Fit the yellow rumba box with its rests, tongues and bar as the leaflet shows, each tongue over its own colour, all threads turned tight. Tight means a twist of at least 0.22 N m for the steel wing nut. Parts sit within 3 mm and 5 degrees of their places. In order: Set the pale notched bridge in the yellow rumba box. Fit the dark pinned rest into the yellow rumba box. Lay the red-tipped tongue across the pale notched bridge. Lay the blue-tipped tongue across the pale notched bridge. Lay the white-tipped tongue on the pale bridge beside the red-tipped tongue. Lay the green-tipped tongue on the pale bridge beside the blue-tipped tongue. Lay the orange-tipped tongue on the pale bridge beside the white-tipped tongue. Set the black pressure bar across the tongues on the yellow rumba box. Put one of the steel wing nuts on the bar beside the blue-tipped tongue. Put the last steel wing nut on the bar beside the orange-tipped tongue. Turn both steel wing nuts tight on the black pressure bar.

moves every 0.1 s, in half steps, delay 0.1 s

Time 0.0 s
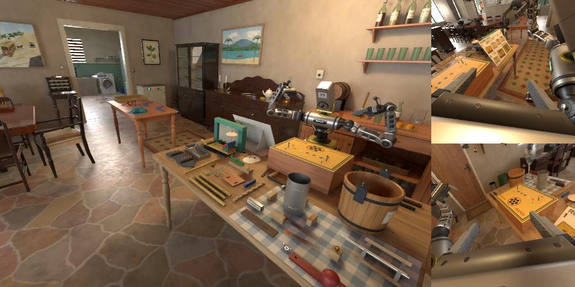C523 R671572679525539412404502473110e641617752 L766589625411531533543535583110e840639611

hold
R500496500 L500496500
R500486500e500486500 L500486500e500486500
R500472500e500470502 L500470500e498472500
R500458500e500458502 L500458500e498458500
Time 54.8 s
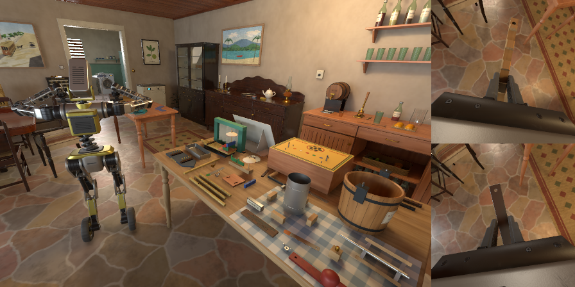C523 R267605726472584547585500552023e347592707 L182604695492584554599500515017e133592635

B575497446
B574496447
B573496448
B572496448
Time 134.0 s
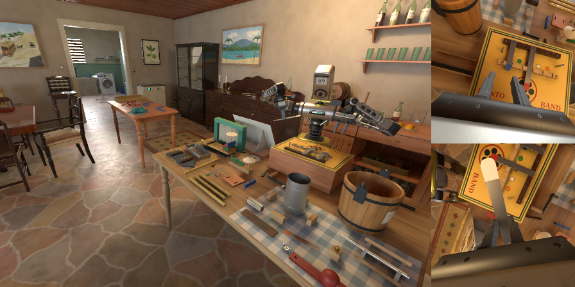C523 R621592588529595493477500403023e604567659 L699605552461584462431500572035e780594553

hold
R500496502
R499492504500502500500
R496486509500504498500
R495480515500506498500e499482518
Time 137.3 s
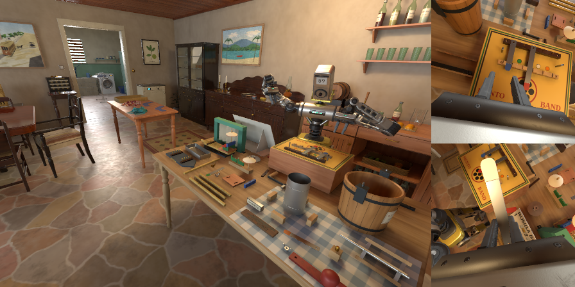C523 R618578643524584451410500457023e622559734 L699605552461584462431500572035e780594553

R502502502
hold
hold
R501510506498496498500
R503526516496490499500
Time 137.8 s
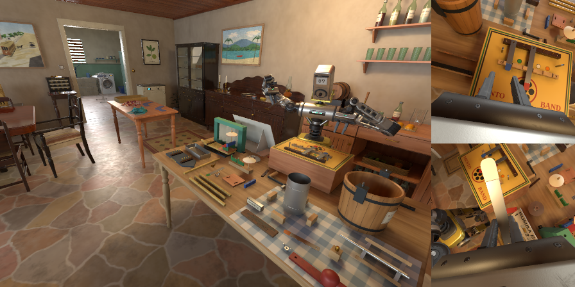C523 R618578643524584451410500456023e621560735 L699605552461584462431500572035e780594553

R501546528493480497500
R505564538491472496500e495568527
R508576543491468494500e527536540
R509580549491466494500e540516540
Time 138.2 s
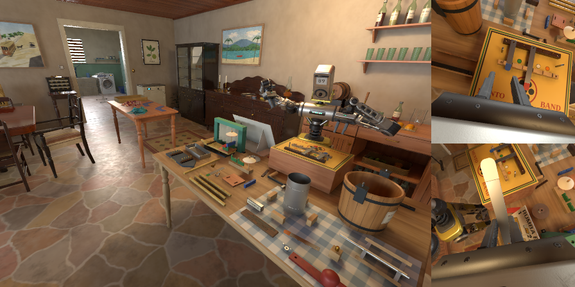C523 R619590650534580451418500442023e621573742 L699605552461584463431500572035e780595553

R511582549492464491500e532512531
R514580542494464491500e517512517
R528572530495464495500
R543562515498462498500
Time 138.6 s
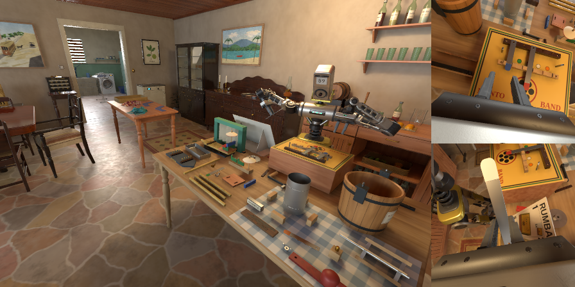C523 R622607659551575458437500423023e626576746 L699605552461584462431500572035e780594553

R562546493500464502500
R578532472503466506500
R585512454505472507500
R585498444506476509500
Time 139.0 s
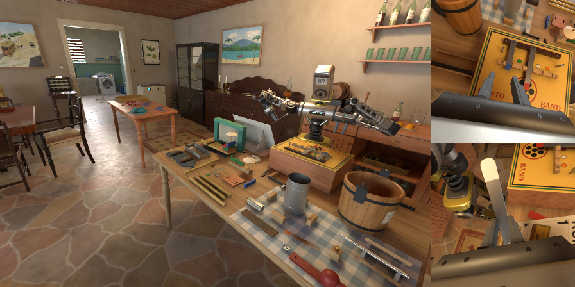C523 R637616656559576473459500409023e616581739 L699605552461584462431500572035e780594553

R583492442504480509500
R581492443502482510500e412586359 Le500500498
R581490443502482510500e427564332
R583490440502480512500e449536310
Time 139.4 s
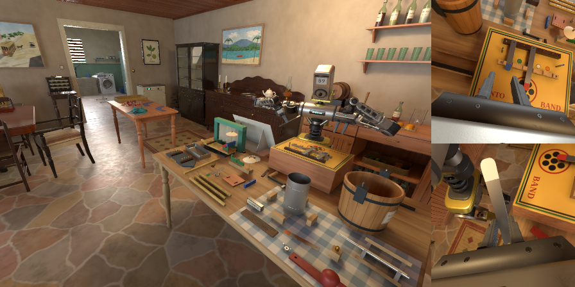C523 R654615644556581484474500404023e597597710 L699604552461584462431500572035e780595553

R584492438502480514500e474516301
R586490438502480512500e500492311
R584492434500478512500
R579492429500476512500
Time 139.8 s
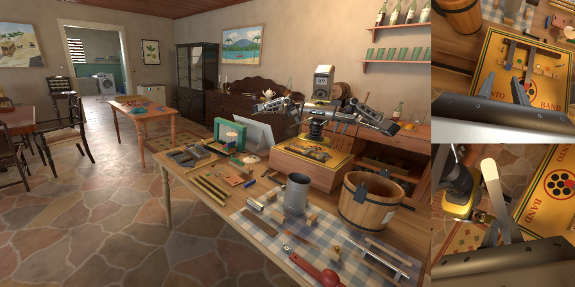C523 R673613630549587495489500401023e596597668 L699605552461584462431500572035e780595553

R561496422501474514500
R538502416499470516500
R508508411497468519500
R482510410495468519500
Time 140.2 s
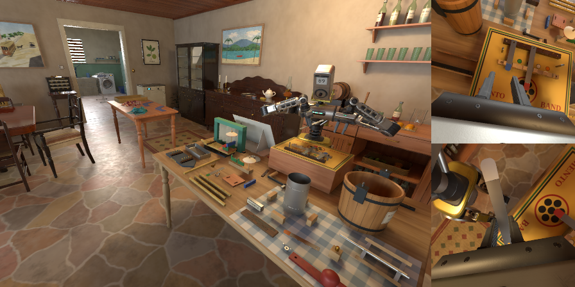C523 R684613613537593504510500401023e608592643 L699605552461584462431500572035e780595553

R460514412495468517500e527470469
R444516413495468517500e519456482
R433518412493468518500e520458484
R431520413491468518500e520470484
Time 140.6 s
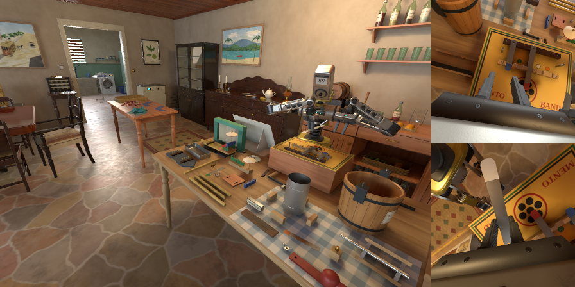C523 R675616594522597508534500406023e614584637 L699605552461584462431500572035e780595553

R431518413489468518500e523466484
R431518411489468516500e527476479
R433522412489470516500
R436530418488470514500
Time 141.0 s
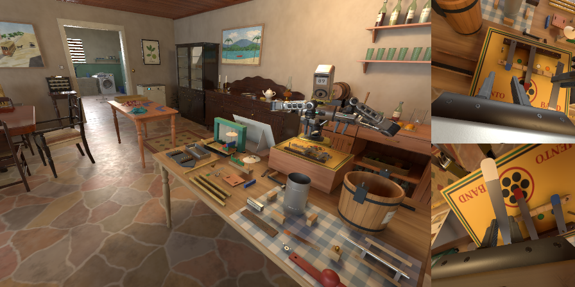C523 R661620575507600505555500416023e620579632 L699604552461584462431500572035e780595553

R453544439492478510500
R472558468495488505500
R488558488
R495544497
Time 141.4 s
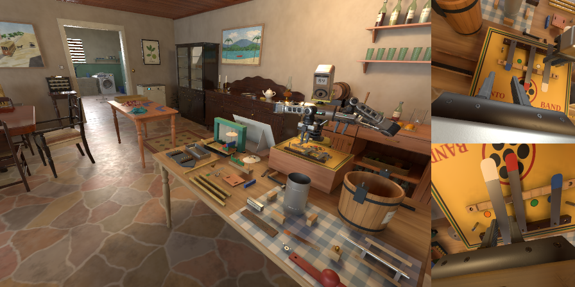C523 R652630564499600500565500424023e622584629 L699605552461584462431500572035e780595553

R498526498
hold
hold
hold
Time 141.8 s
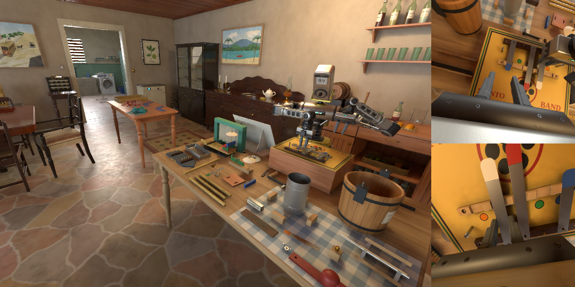C523 R652634564500600500565500424023e622586629 L699605552461584462431500572035e780595553

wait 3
R498504502500498500500
R499510504
R498512502
R500512500
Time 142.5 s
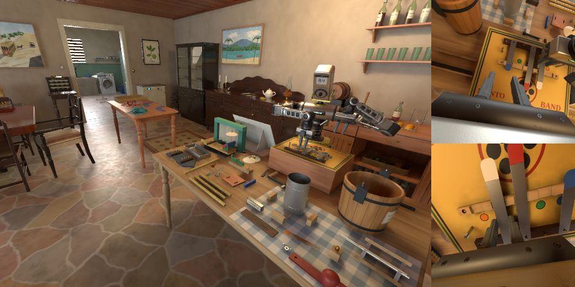C523 R652636565500600500566500425023e621587630 L699605552461584462431500572035e780595553

R500512500
R500512500
R500508500
hold
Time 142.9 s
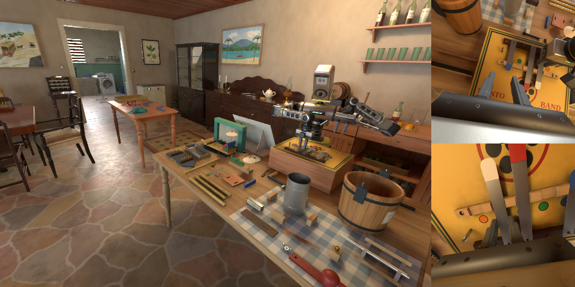C523 R652638564500600500566500425023e621588630 L699605552461584462431500572035e780595553

hold
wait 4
R500502500500500500514
hold
R500502500
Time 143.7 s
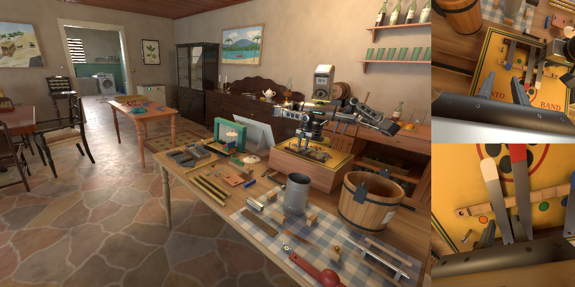C523 R652638564500600500566500425037e621588630 L699605552461584462431500572035e780595553

hold
R500492500
R500478500
R499464504502508498500
R494458511503520495500
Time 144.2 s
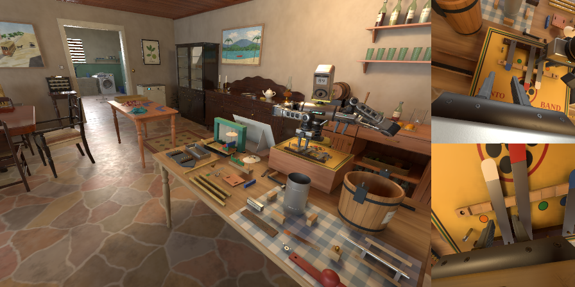C523 R652635565500600500566500424037e621586630 L699605552461584462431500572035e780595553

R489464518505530495500
R489476520505534493500
R489484520503536493500
R489488520503538493500
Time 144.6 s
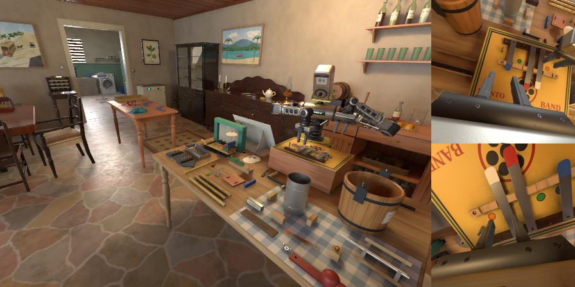C523 R650629568505600502547500412037e618584633 L699605552461584462431500572035e780595553

R489488520503538493500
R489488520503536491500
R491488520503536491500
R489488520503536491500
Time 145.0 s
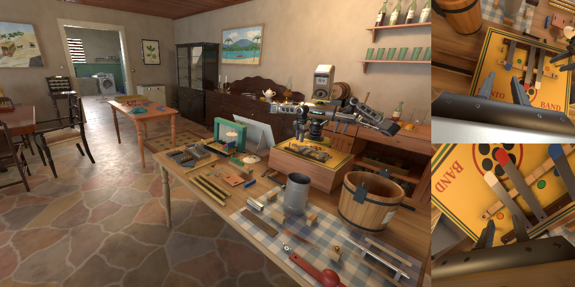C523 R647626573511599502520499402037e613584638 L699605552461584462431500572035e780595553

R489488520501536492500
R489488518501538492500
R491488518501536492500
R491488518501536492500
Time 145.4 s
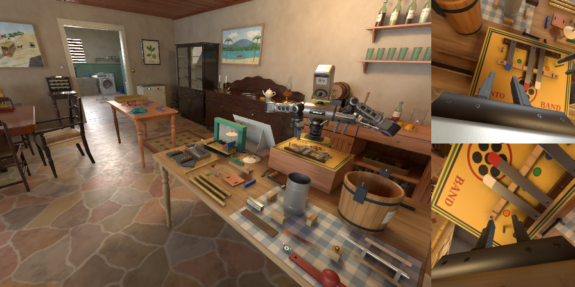C523 R645623577518598498492500400037e608584644 L699605552461584462431500572035e780595553

R489488518499536492500
R487488519499536492500
R489488518499538492500
R489486516497538492500
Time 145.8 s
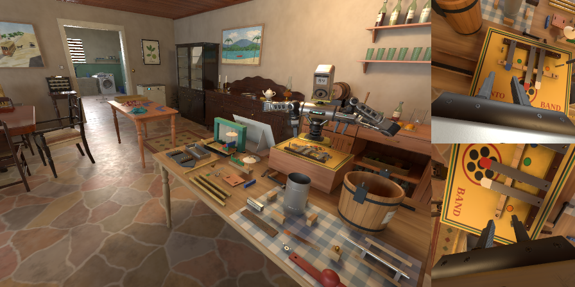C523 R643621581522597492465500406037e603584651 L699605552461584462431500572035e780595553

R487486517497536494500
R487488517497536494500e483492540
R489488516495536493500
R487488519495536493500
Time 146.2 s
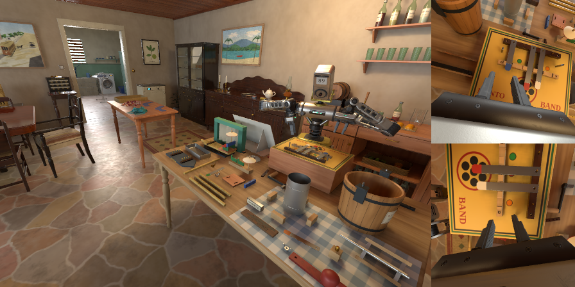C523 R640618585523596483441500420037e600583660 L699605552461584462431500572035e780595553

R487486517495536495500
R487488517495536495500
R487488517495538495500
R485488517495538495500
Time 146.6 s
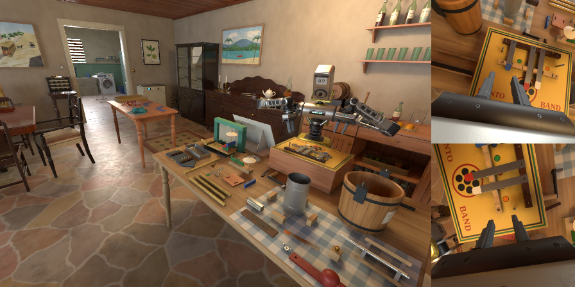C523 R637615588521594472421500439037e597583668 L699605552461584462431500572035e780595553

R485488517493536495500
R485488517493536497500
R485486517493536497500
R485486517493536497500
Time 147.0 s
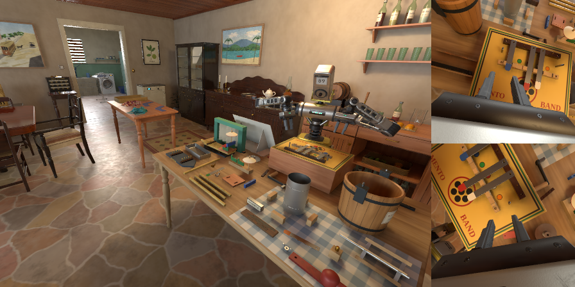C523 R634612592515592463407500463037e595582676 L699605552461584462431500572035e780595553

R485488517491536497500
R485488517492538499500
R483486517494538499500
R483488517494536499500
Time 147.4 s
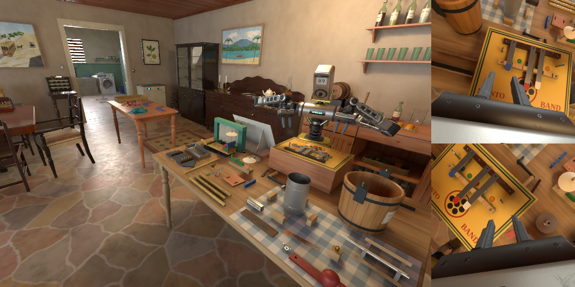C523 R631609596504589454400500491037e595581682 L699605552461584462431500572035e780595553

R483488519492536499500e502486524
R483486519492536501500
R483486517492536501500
R483490517494534501500
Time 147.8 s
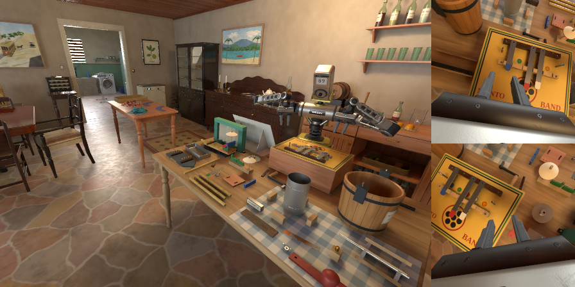C523 R627606600491586450402500518037e595579687 L699604552461584462431500572035e780595553

R486492515494528501500
R490494512496520503500
R495496507498512502500
R498498502
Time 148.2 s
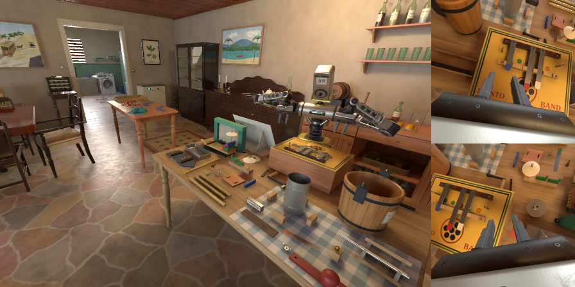C523 R624605603480584449407500536037e595578688 L699605552461584462431500572035e780595553

hold
hold
B498500498
B493500491
B487500481
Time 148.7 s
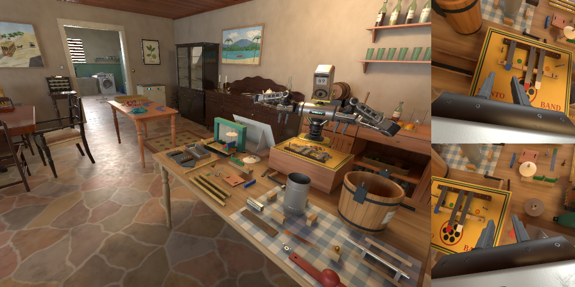C523 R624605604479584450407500538037e596578690 L699605553461584463431500573035e779595553

B480500471
L498498502 B473501462
R500498502 B467502453
R501498504 B461502445
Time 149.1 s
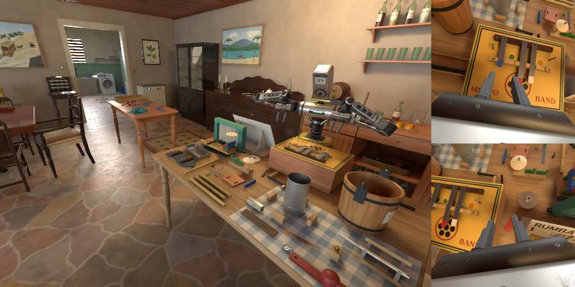C523 R624605621475584452411500546037e606578712 L693605563457584467439500579035e773595556

B457502438
L500500502 B453503432
B450504427
R500500500 L500500500 B447504424
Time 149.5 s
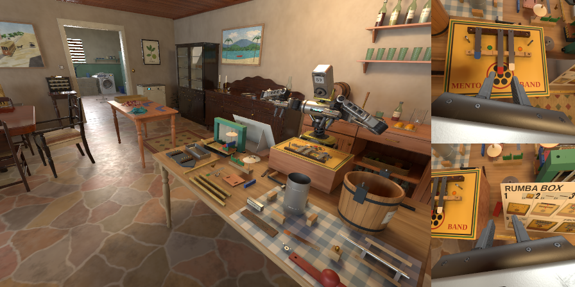C523 R630605656466584457422500563037e631578750 L686605585452584476455500589035e762595563

B445504422
B444504420
B445504420
B446504422
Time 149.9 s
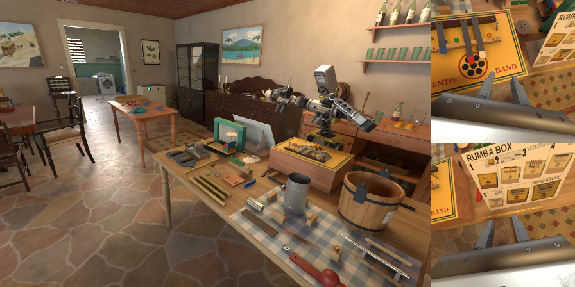C523 R646605696457584467439500579037e670578788 L684605614447584488478500597035e752595575

B448504424
B450503428
B454503434
B458502440
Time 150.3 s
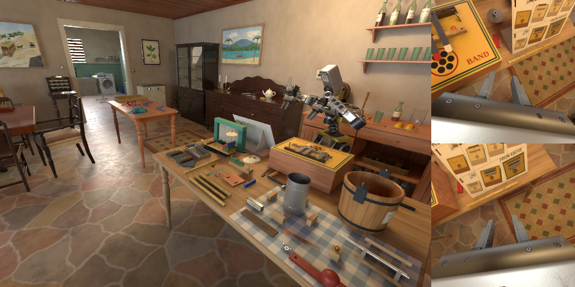C523 R669604730450584477459500591037e712578813 L688604641446584500500500600035e746595587

R500500498 B464502447
R500500498 B469501455
L500502498 B475501464
B481501473
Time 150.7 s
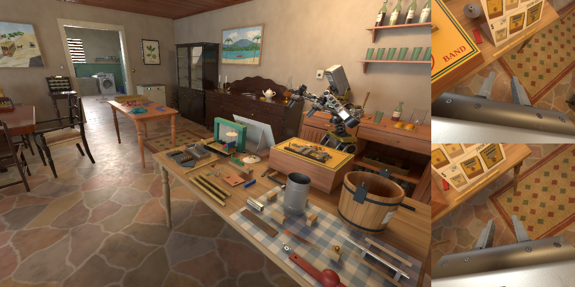C523 R689604749447584485473500596037e741578824 L694604658446584508515500599035e743595595

L500500498 B488500482
R497502496
B502500496
B509500493
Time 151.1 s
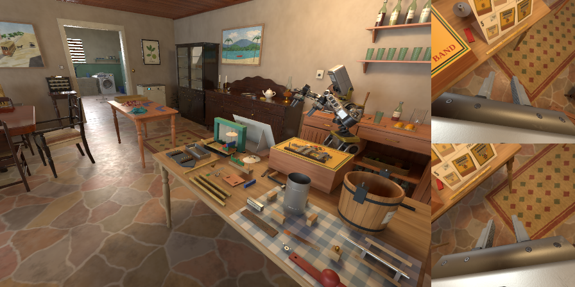C523 R696604753447584488477500597037e748578826 L696604663447584511520500598035e742595597

L500502498 B515500487
B521500481
R498500502 B527499474
L498500500 B533499469
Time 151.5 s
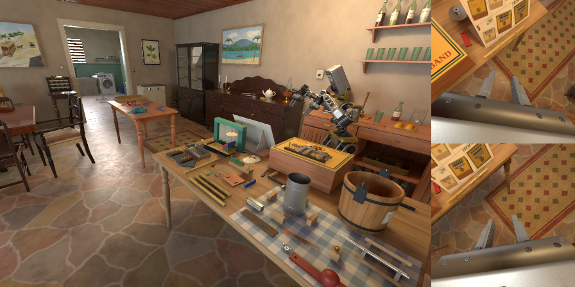C523 R690604758446584490482500598037e746578829 L687605668447584513524500597035e727595601

B539499464
L498500502 B544498459
B549498454
B553498450
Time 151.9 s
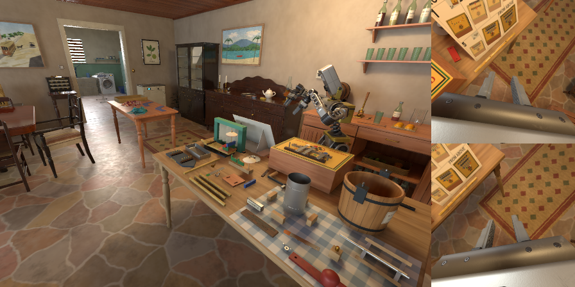C523 R679604772445584497493500600037e742578836 L665604682449584519535500594035e695595612

B558497446
B562496443
B565496440
B567496437
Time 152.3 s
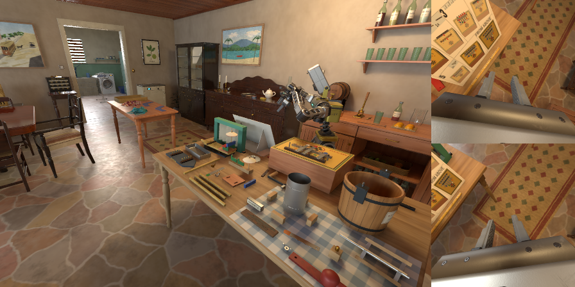C523 R665604793446584506510500599037e738578846 L637604708453584527550500586035e654595634

B569496435
R500500502 B571496434
B572496433
L500500502 B572495432
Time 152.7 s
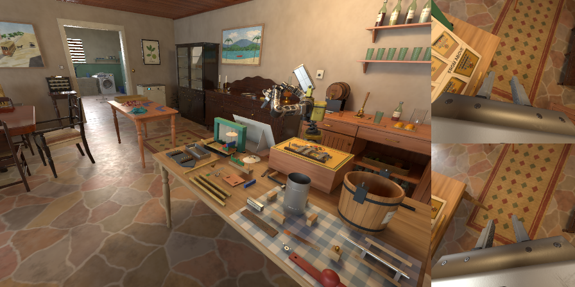C523 R654604822448584516530500596037e736578859 L609604743459584536567500575035e611595668

L500500502 B572495432
B572495433
B571496434
B569496436
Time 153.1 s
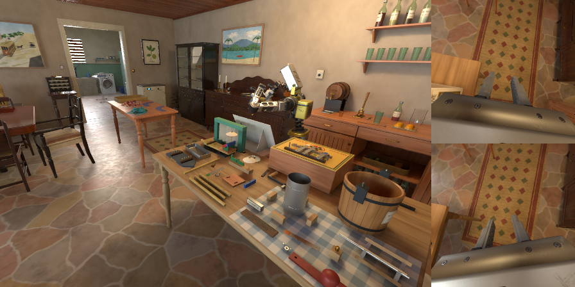C523 R648604853452584527549500587037e736578872 L588605785468584544580500559035e575595711

R502500500 B567496438
B564497440
B560497443
B556497447
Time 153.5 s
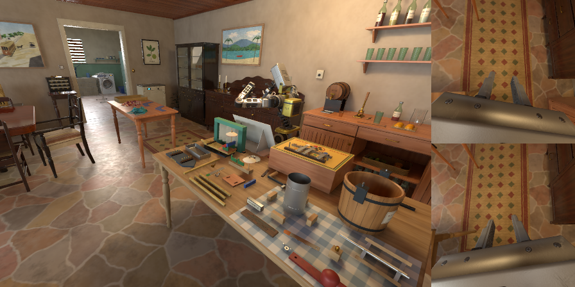C523 R649605881458584535564500577037e739578884 L577605826477584549590500543035e550595755

B552497452
B548498456
L500500498 B543499460
R500500498 B537499465
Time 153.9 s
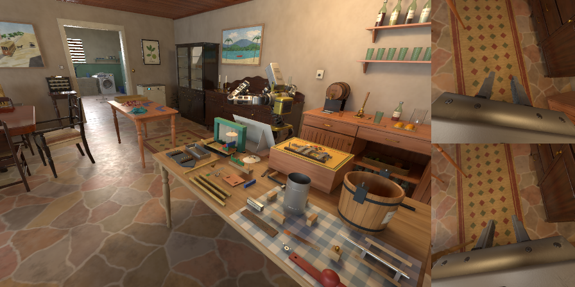C523 R653604903464584541574500567037e742578892 L574605859484584552595500530035e538595790

B532499470
L502498498 B526499476
B520500482
R498498498 L499498496 B513500488
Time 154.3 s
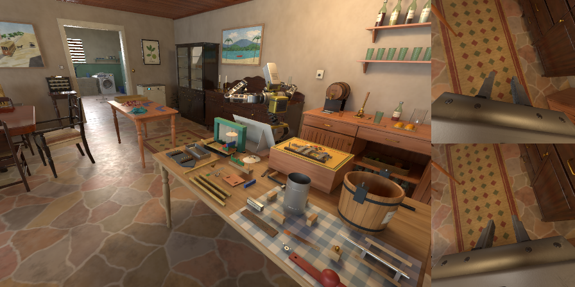C523 R657605916467584544580500560037e745578897 L575605878488584553598500522035e533595811

R498498498 B507500493
L500500498 B503500499
B504500505
B508500510
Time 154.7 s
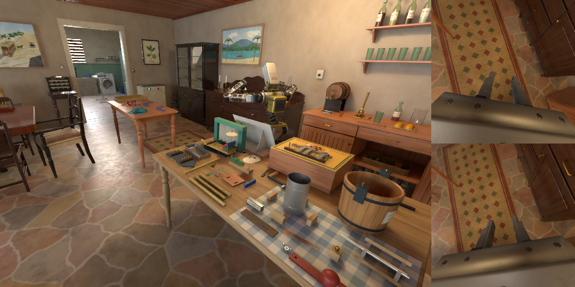C523 R657604918468584544581500559037e744578899 L575604882489584553598500520035e532595813

B514500515
B519501520
B524501524
L498500500 B528501529
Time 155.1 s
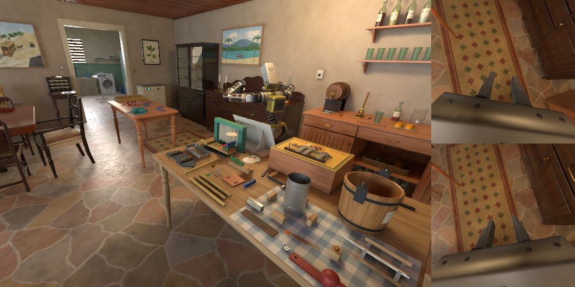C523 R649604924466584543578500563037e735578910 L568604883486584553597500525035e528595813

B532501534
B536501539
R498500500 B541501544
B545502548
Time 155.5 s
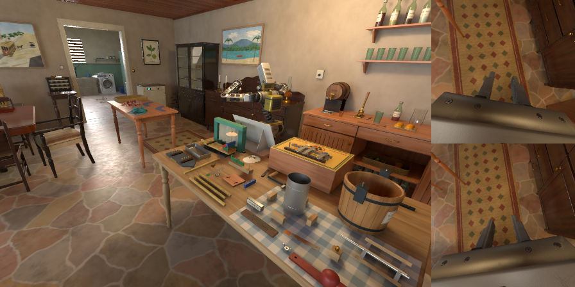C523 R629604935461584539570500571037e715578932 L553604886481584551593500535035e521595811

L498502500 B548502551
B551503555
R498500498 L500500498 B555503559
B558503563
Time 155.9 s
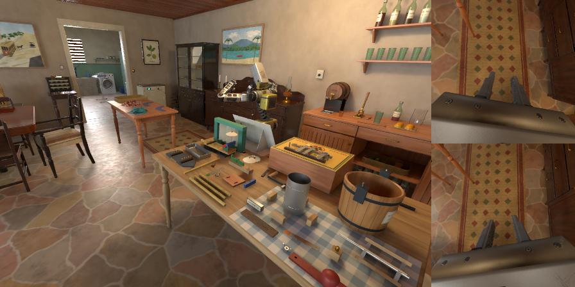C523 R598604947456584532558500581037e682578959 L531604886473584547587500550035e511595807

B561504566
B564504568
B566504571
B568505573
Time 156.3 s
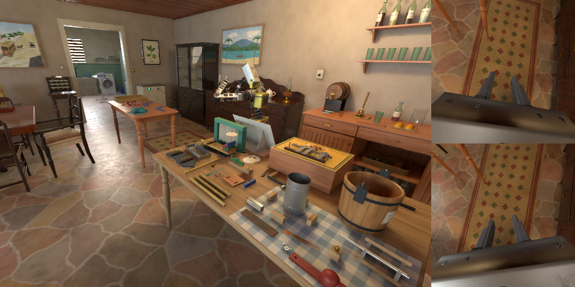C523 R556604956450584522540500591037e635578985 L503604882464584541575500567035e499595801

B570505575
B571505577
B572505578
B573506579
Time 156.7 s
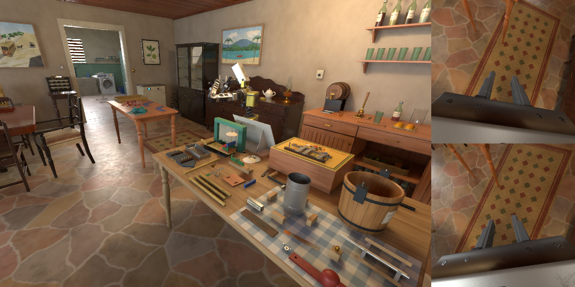C523 R508604954446584510518500598037e578578999 L473604871455584531557500582035e489595791

B574506580
B575505581
B575505580
B575505580
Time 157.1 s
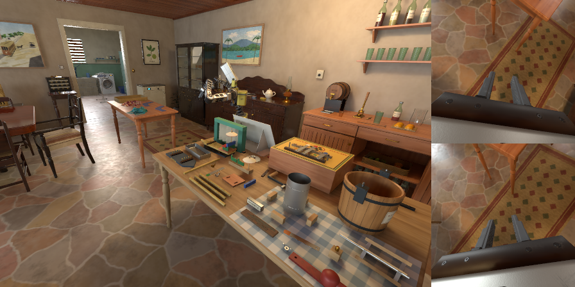C523 R459604941446584497494500600037e515578999 L446604852449584519536500593035e480595778

R500500498 B574506579
B573506579
B571505577
B570505576
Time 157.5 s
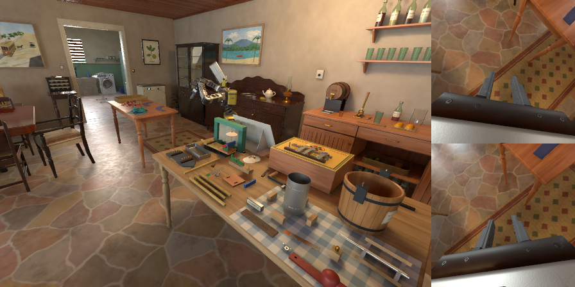C523 R415605917448584484470500595037e455578991 L424605827446584507512500599035e475595763

B569505574
B567504572
B564504569
B562504567
